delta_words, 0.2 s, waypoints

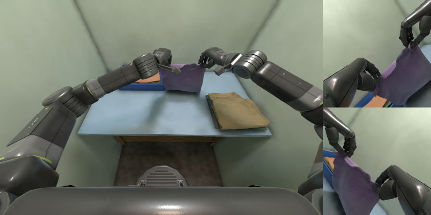R 205 318 508, -24 84 50, -36 -55 75, 1, tips 13 43 122, 16 59 126, 3 59 125, -13 52 122, -28 53 109. L 30 320 508, 20 84 51, -30 55 -78, 0, tips 17 -46 121, 20 -62 126, 4 -59 126, -12 -52 122, -27 -55 109. Base. Head 0 52. Camera 593, 0 80 59, 100 0 0

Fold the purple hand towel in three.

R left 9 up 32 away 4 tipaway 4 cw 1 tipleft 2 close 1t506524487i503479491m502491496r500500500l500500500 L left 14 up 33 away 4 tipaway 4 ccw 1 tipright 1t503477488i499521492m500510495r500500500l500500500 B500500500
